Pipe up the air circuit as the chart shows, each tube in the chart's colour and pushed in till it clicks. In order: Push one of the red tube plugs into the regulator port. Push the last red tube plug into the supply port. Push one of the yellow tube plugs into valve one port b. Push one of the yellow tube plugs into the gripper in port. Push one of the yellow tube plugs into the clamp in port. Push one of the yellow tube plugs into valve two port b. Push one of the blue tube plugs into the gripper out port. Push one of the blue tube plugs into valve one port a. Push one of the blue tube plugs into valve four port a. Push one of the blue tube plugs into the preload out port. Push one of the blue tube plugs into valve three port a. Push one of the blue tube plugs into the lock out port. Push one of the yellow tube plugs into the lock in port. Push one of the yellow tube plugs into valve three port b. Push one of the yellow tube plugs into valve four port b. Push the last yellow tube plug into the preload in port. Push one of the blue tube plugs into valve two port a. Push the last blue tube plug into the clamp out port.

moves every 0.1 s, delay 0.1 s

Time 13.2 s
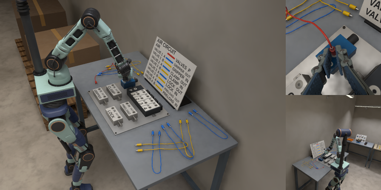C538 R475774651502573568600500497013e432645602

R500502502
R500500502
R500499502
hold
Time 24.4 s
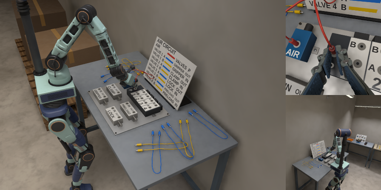C538 R488772627533577554585500448013e426641604

hold
R500504500
R499507500
R499508499
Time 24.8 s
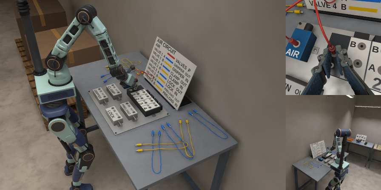C538 R488773627533577554585500448013e427641603

R499508499
R499509499
R499510499
R499510499
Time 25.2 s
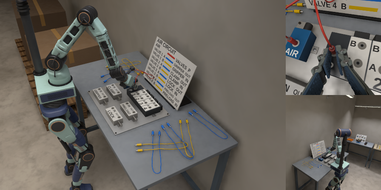C538 R487775627534576555585500448013e428642603

R499508499
R500508500
hold
R501507501
hold
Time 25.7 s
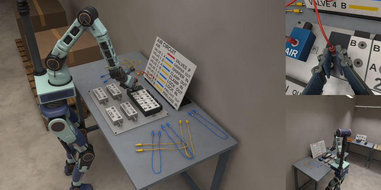C538 R487775627534576555585500448013e428642603

R501504501
R500501501
R500500500
R500499500
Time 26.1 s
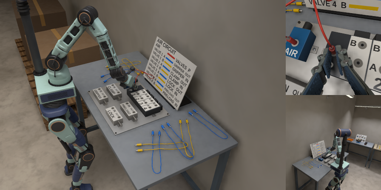C538 R487775627533577554585500448013e428642603

hold
hold
R500499500500500500510
hold
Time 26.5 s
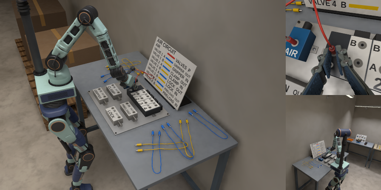C538 R488775627533577554585500448013e428642603

hold
hold
R498496497
R495490492
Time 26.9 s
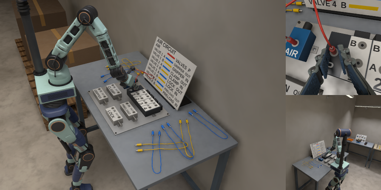C538 R487774626533577554585500448023e427641603

R492483487499500501500
R490480484497500502500
R490478484493499504500
R490476485489499507500
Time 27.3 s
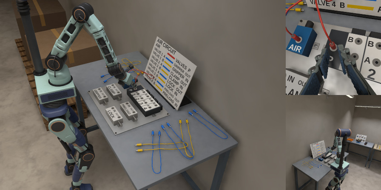C538 R484767621532580551585500448023e418635604

R492472487486500509500
R493465489485500510500
R496460492484500510500
R497461495484499510500
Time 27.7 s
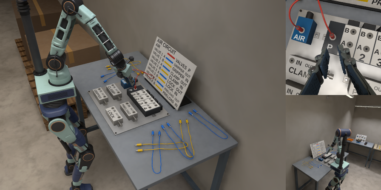C538 R480751615519593532585500448023e403628611

R499470496487500508500
R500485498493500505500
R501497500498500502500
R501501500
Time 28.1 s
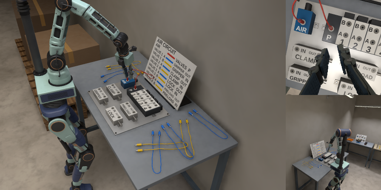C538 R480743614512597520585500448023e399627613

hold
hold
hold
R500500499
hold
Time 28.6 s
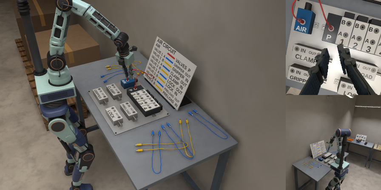C538 R480743614512597520585500448023e399627613

hold
hold
R501497520496493502500
R503494540491486504504
R505495553486479506500
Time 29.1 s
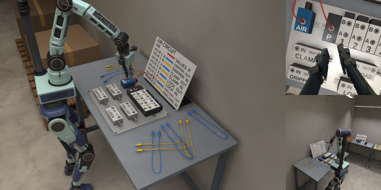C538 R480741622508599515590500457023e400627616

R504499553483475506507
R505501552481473504500e515514539
R504502551480472502500
R504504551480472501500
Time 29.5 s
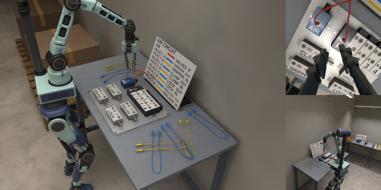C538 R482741642500600492599499490030e406633632

R505505550481472499500
R506507550481472496500
R506508552482473494500
R506510555484475493500
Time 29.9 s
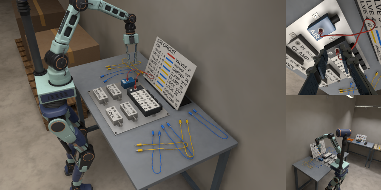C538 R485744667514591462593500536030e408642651

R506512557487479493500
R506516559492487495500
R506521561
R506526557e511545535
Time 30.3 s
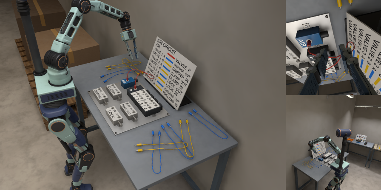C538 R487750693529584455584501554030e410656668

R506531554
R505537546
R504542535
R503540520
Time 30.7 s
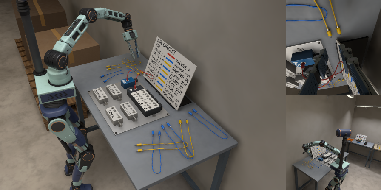C538 R489763711529584454584501554030e415679680

R502534510
R501519503
hold
R500500500
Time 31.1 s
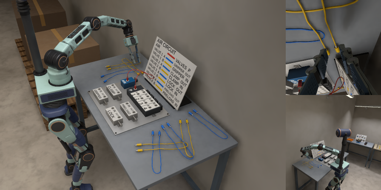C538 R489775715529585455584500554030e417686682

hold
R501501498500500500497
R507504491496499497500
R514508483491498494500
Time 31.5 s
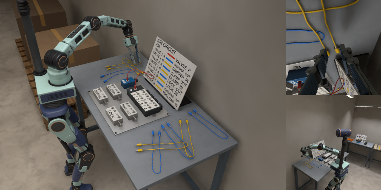C538 R491775714531583454584500555027e417687683

R516514481488497492500
R517516480486497490500
R514518482488497491500
R512519486491498493500
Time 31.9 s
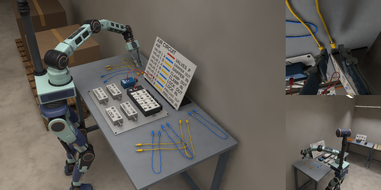C538 R497782706542569441581500558027e415697686

R509518489494499496500
R505516493
R502511497
R501508499
